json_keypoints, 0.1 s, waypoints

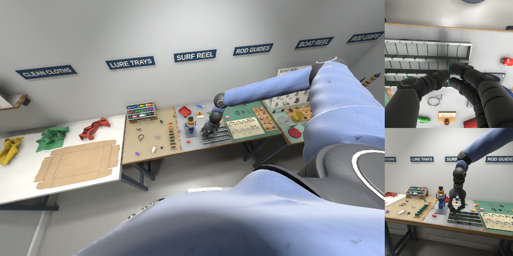R 600 -283 73, 13 4 -99, 7 100 5, 0, tips 0 -10 176, 15 10 178, -15 11 177. Head -15 56. Camera 125 -26 937, 54 -14 -83, -26 -97 0
{"arm": {"points": [584.3, -287.6, 192.3, 599.6, -293.1, 72.9, 600.9, -273.2, 73.9], "thumb": [0.0, -10.0, 176.0], "index": [15.2, 10.1, 177.6], "middle": [-15.2, 10.8, 177.2]}, "head": [-0.263, 0.979]}

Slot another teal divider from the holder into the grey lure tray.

{"arm": {"points": [586.8, -290.1, 184.3, 603.4, -295.9, 65.2, 604.4, -275.9, 66.0], "thumb": [0.0, -3.0, 172.5], "index": [15.2, 3.6, 174.8], "middle": [-15.2, 4.8, 174.6]}, "head": [-0.261, 0.979]}
